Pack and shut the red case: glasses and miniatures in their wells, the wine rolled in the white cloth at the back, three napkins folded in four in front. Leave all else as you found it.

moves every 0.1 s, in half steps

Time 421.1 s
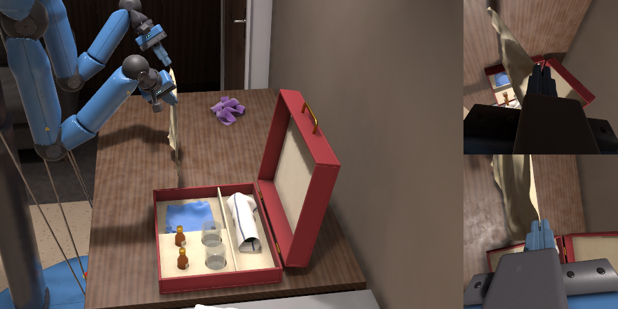C532 R462704659537572559583446513002e381711605 L452703727555580477583446513001e368711714

R502494499501500497500 L502492499
hold
hold
hold
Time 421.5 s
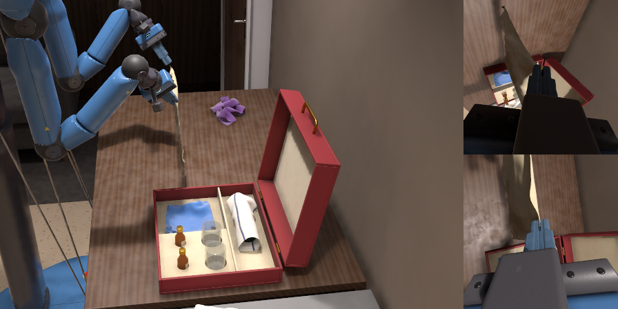C532 R462703659538571559583445513002e381711605 L452702727556580477583446513001e368711714

hold
hold
hold
hold
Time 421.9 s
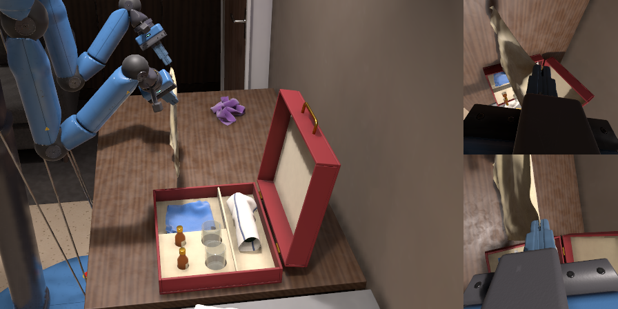C532 R462704659538571559583445513002e381711605 L452702727556580477583446513001e368711714

hold
L500500500
hold
hold
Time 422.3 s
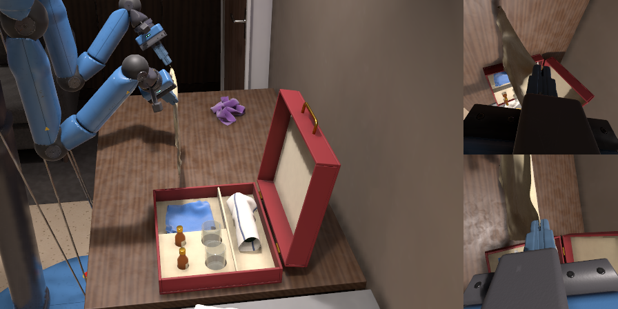C532 R462704659538571559583445513002e381711605 L452702727556580477583446513001e368711714

hold
hold
hold
hold
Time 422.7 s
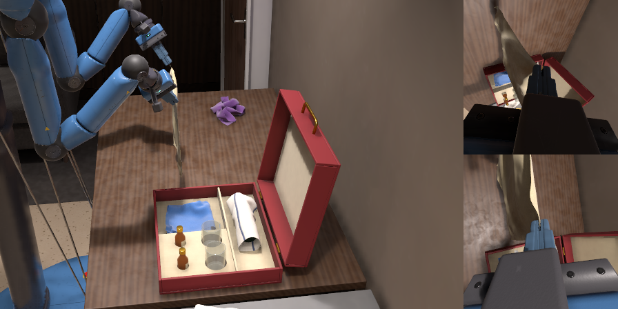C532 R462704659538571559583445513002e381711605 L452702727556580477583446513001e368711714

hold
hold
hold
hold
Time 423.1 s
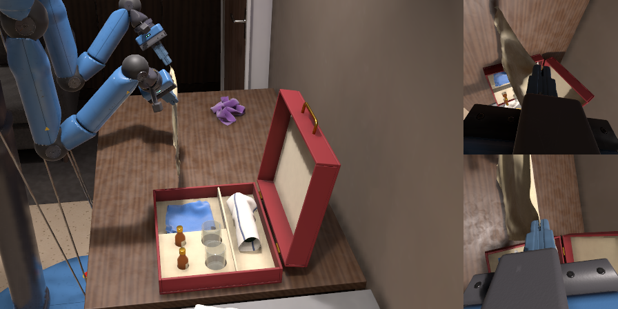C532 R462704659538571559583445513002e381711605 L452702727556580477583446513001e368711714

hold
hold
hold
hold
hold
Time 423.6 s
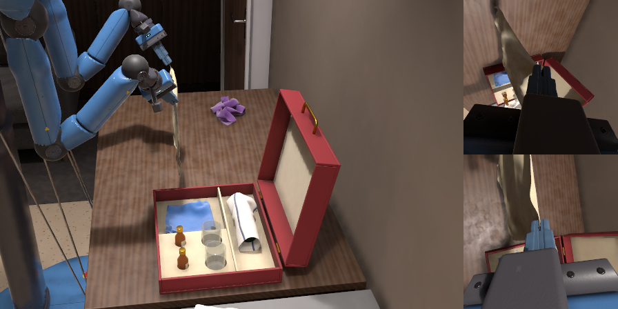C532 R462704659538571559583445513002e381711605 L452702727556580477583446513001e368711714

R515504505501500502500 L515504505
R532510511500500504500 L532510511499500503500
R550516517500500504500 L549514515500500504500
R561520519500500504500 L559518520500500504500
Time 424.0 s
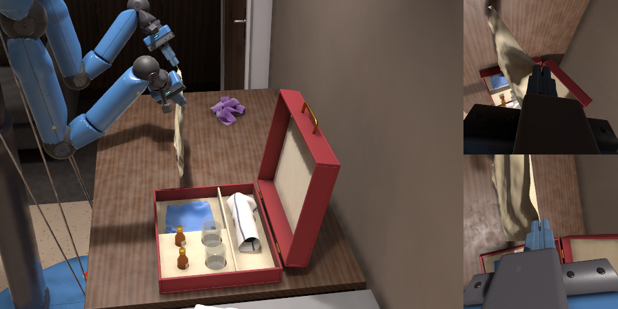C532 R468706661536572559584447513002e387711606 L458704729554581477584447513001e373710716

R566522520498500505500 L564520522500500504500
R564520520498500505500 L564518522500500506500
R562520521500500504500 L562516521500500506500
R559520520500502504500 L559516520500500504500
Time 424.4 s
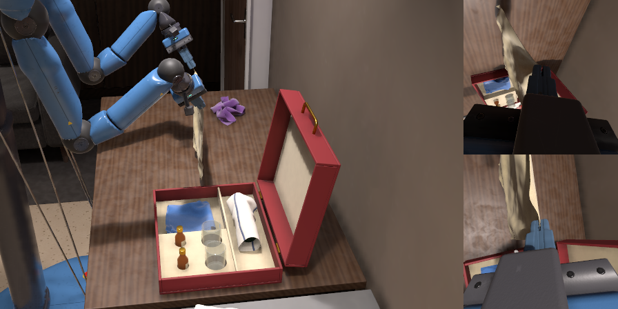C532 R485711667532574559586452514002e399709610 L474709734550583476587452513001e385707721

R557520519500502504500 L557518519500498504500
R549524515500500506500 L547522516500498504500
R524532508498500507500 L523532510498500505500
R496540501498500507500 L496538501498500507500
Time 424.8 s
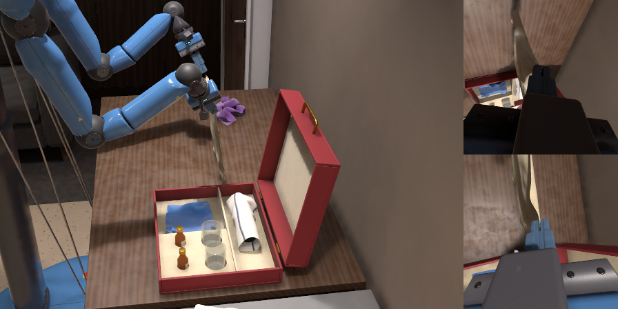C532 R493718669528576558589456514002e407706613 L482716737546585475589456514001e392705724

R466540494498500507500 L467538493498500507500
R446534489498500507500 L446534489500500506500
R437524486 L435526487500500506500
R432516486500500504500 L432516486500500504500
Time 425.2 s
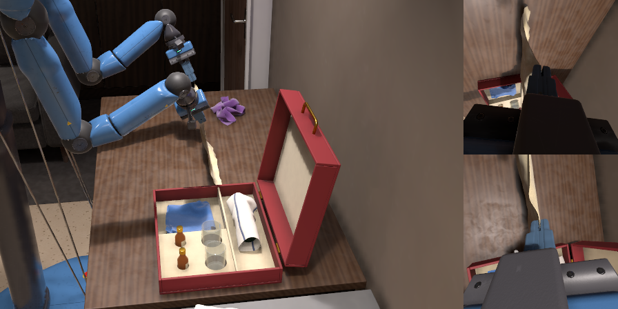C532 R483724667525578557591460514002e398709610 L473722735542587475591460514001e383708721

R430514484 L432512486500500504500
R432514486498500505500 L432514486500500504500
R432514486496502506500 L432514486498500507500
R430514484496502506500 L430514484498500507500
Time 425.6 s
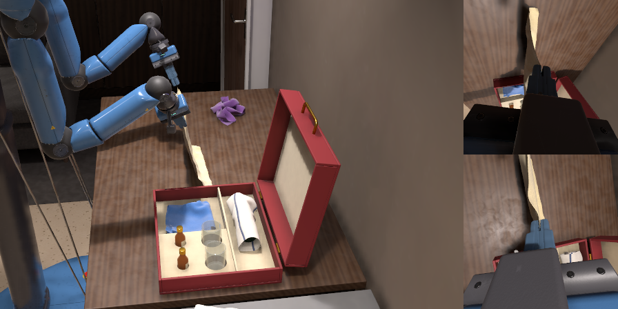C532 R466728664523580556592464514002e385711606 L456725731538589474592464514001e371711716

R430518486495502508500 L431518484498500507500
R434524485495500508500 L432524486499500509500
R437532486495500510500 L437532486501500513500
R439538487494500511500 L441538486501498514500
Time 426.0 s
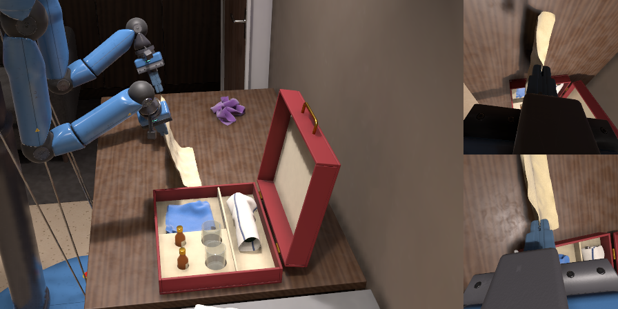C532 R451734661518583552595471514002e373711602 L441731728532591474595471515001e360711710

R444544488492502514500 L444542488501498514500
R446546489493502516500 L446546489502500516500
R449550490495500519500 L448552488502500521500
R451554489493500522500 L449556490501500523500
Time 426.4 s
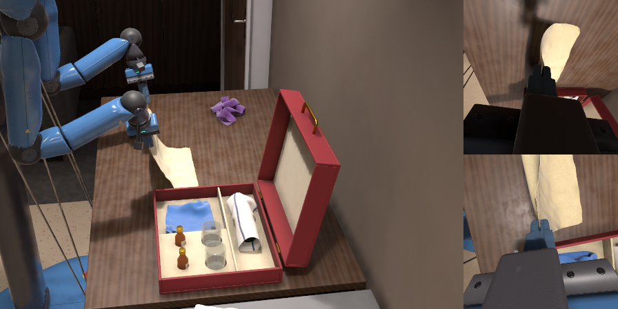C532 R440745658507588548598484515002e365710598 L429742725519595476598484515001e351711705

R453556488492500524500 L453556490499500524500
R455556490492500524500 L455554490499500524500
R465544492495500519500 L465544492502500521500
R474530495496500512500 L474530495501500514500
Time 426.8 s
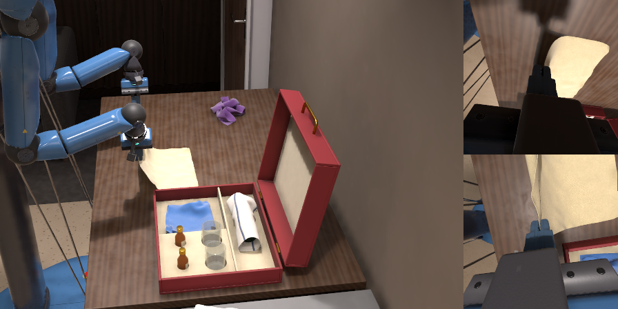C532 R431755656493590544599500515002e363710597 L421753724504597476599500515001e348710704

R487514499 L486514497
R496504500
hold
hold
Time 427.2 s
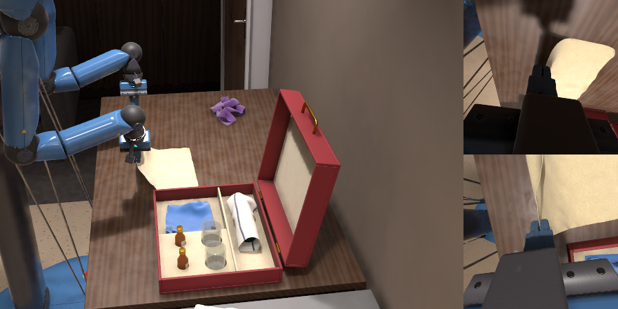C532 R430757656492590543599501515002e362710596 L419754723502597476599502515001e347710704

hold
hold
hold
hold
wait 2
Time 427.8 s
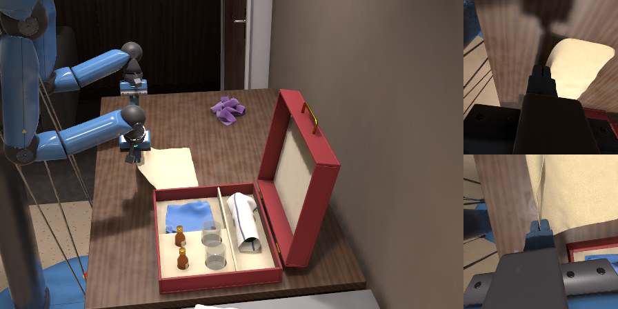C532 R430757656492590543599501515002e362710596 L419754723502597476599501515001e347710704

hold
hold
hold
hold
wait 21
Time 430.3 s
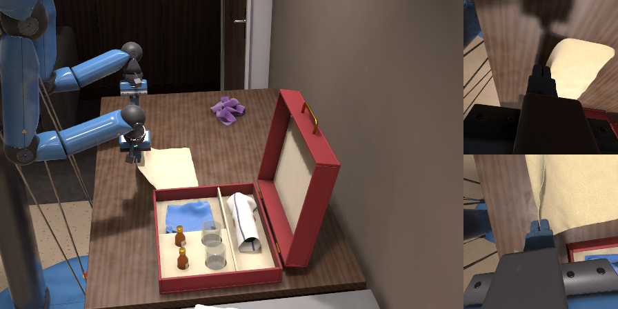C532 R430757656492590543599501515002e362710596 L419754723502597476599501515001e347710704

R501508497499500503500 L500510496499500503500
R502518495500500504500 L503520492500500504500
R510520494498500507500 L512522493498500507500
R519516495498500507500 L519518495499500509500
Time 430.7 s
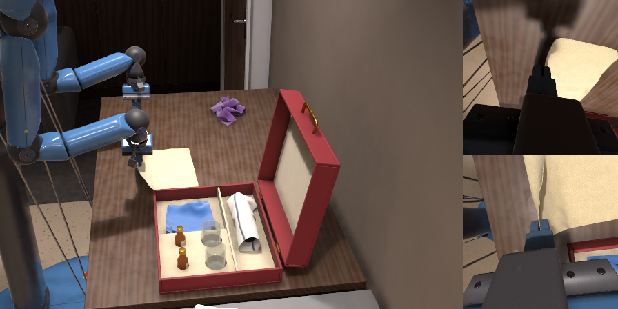C532 R431760655489590542599505515002e364710598 L421758722498597475599506515001e349711705

R532506498497500508500 L529508497499500509500
R539500502497500510500 L539500502499500509500
R544496502497500510500 L544494502499500509500
R544494502497500508500 L544494502498500507500
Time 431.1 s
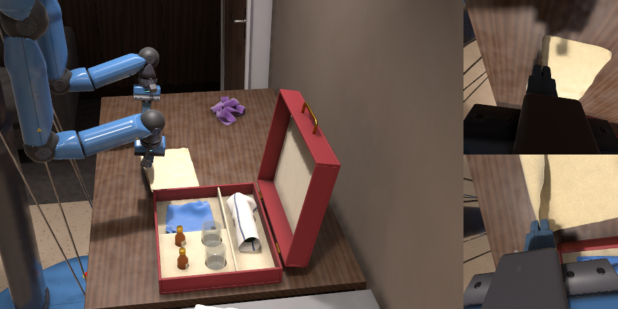C532 R440760655482590541598512515002e374711602 L430758722492596474598512515001e359711709

R542496503497500508500 L542498503497500510500
R540500504495500510500 L540502504497500510500
R540504504495500510500 L540506504499500509500
R541508506495498508500 L541510506499500509500
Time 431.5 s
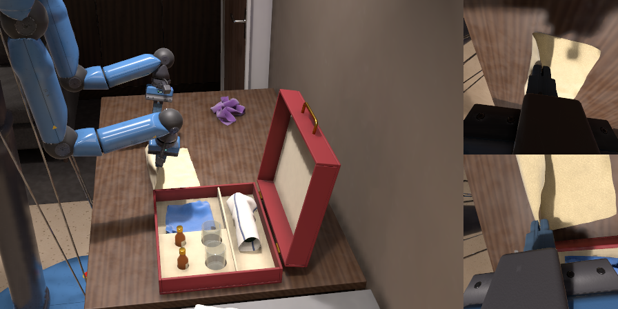C532 R449761656476589538597520515002e386711607 L439759723485595473597520514001e371711713

R541512506495498508500 L541512506497500510500
R540512504493500509500 L540514504497498510500
R540512504493500509500 L540514504499500509500
R540512504495498508500 L538514504499500509500
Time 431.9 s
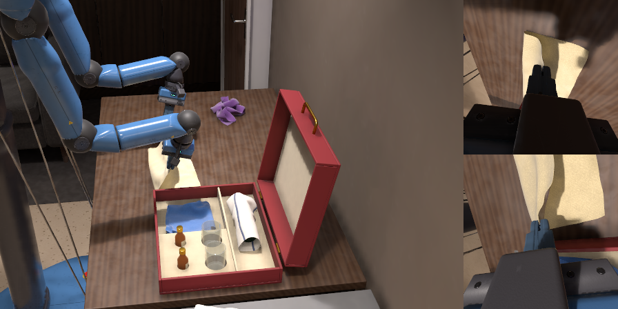C532 R458764657469589533595528515002e399708611 L448762724477593472595527514001e383708717

R538516504493498509500 L538518504500500511500
R534520506491498510500 L536522503501500513500
R530520506491498510500 L531524503500502511500
R519510504493498505500 L518514502
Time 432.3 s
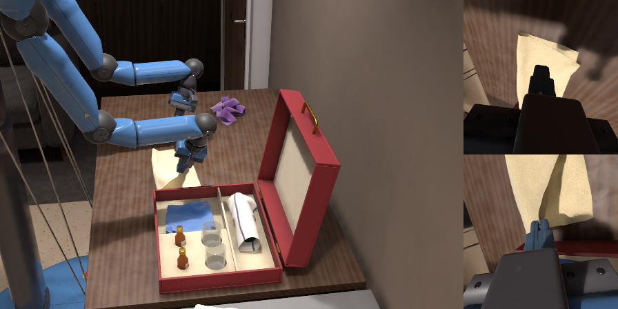C532 R465768658462588528592536514002e412704616 L455767725469591471592536513000e396703720

hold
R497498499 L498498501502500499500
hold
hold
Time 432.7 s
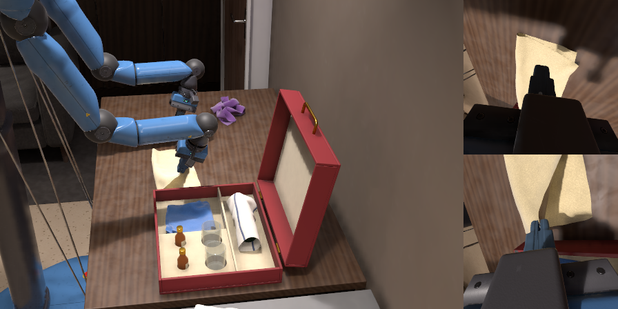C532 R465768658462589527592535514002e413703616 L455767725469591472592535514000e397703720

hold
hold
R504502500498500501500 L502496499500506496510
R507504502497498503500 L499490498503512490500
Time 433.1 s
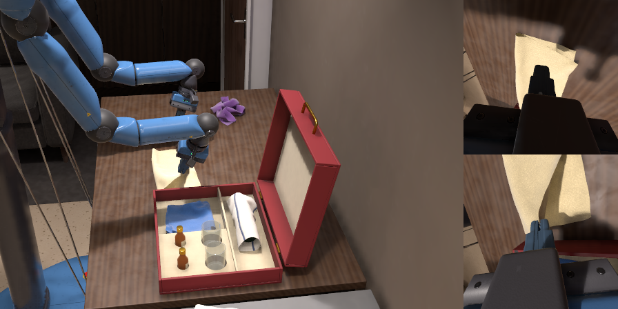C532 R466768658461589526592536514002e414703616 L455767725471592474594533511000e396703720

R510506503495498504500 L499486498504518488500
R512508504493498505500 L500484496505522485515
R515508505493498505500 L503482497504524483500
R517508504493498505500 L503482497504526483506
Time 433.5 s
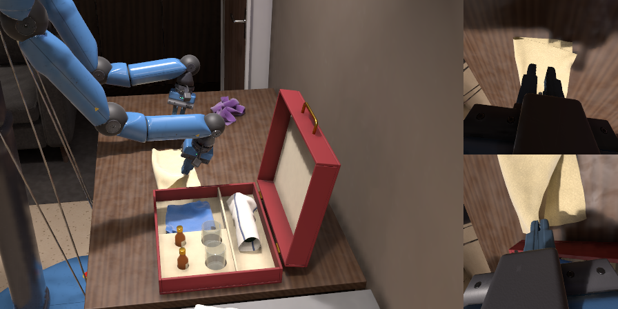C532 R469770659458588521590540514002e420699619 L456763724478596481598522496021e391705717

R516508502493498505500 L503480497504526483500
R514508503493498503500 L503482497504524483506
R514508503494498502500 L503482497504524481500
R514508503495498504500 L500482496504524483503
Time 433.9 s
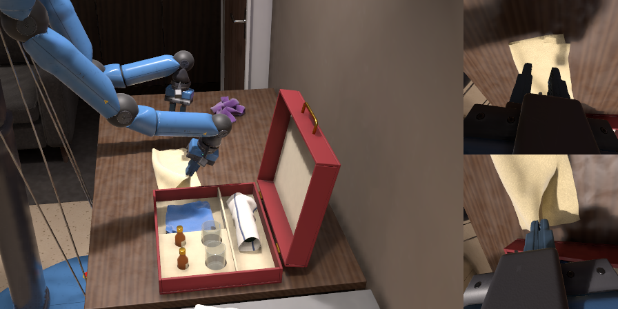C532 R472772660455588517589544514002e428694623 L456759723488599488597509477030e386707715

R512506504495498504500 L500486496504520488500
R508502503496498501500 L503490497503512490500
R504500500 L502494499500506496500
hold
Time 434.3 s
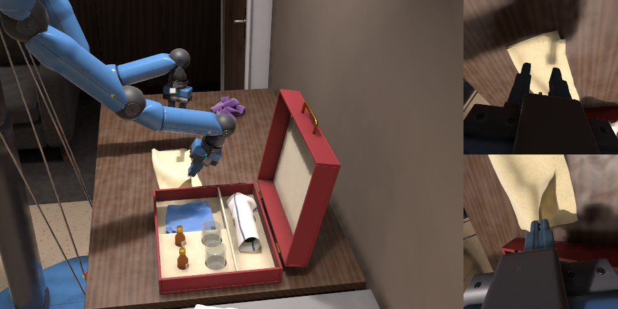C532 R474773660453587514588545514002e433689625 L457757723493599490595504469030e383708714

R500500500
hold
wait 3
R500504500e503502501 L500504500
R500518500e503514501 L500518500e500518500
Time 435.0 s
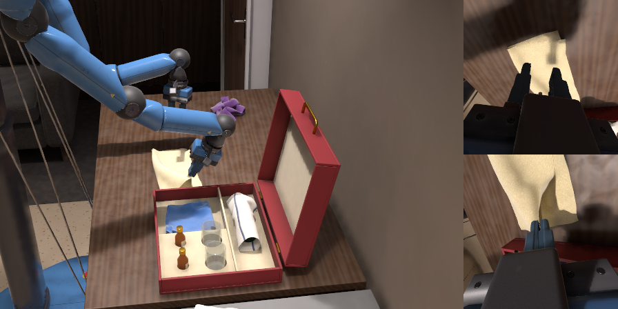C532 R474773660453587514588545514002e433689625 L457757723492599490595504469030e383709714

R500532500e503530501 L500534500e498534501
R500542500e503538501 L500542500e498542501
R500540500e503540501 L500540500e500542500
R499530498e497538499 L500528500e500536500
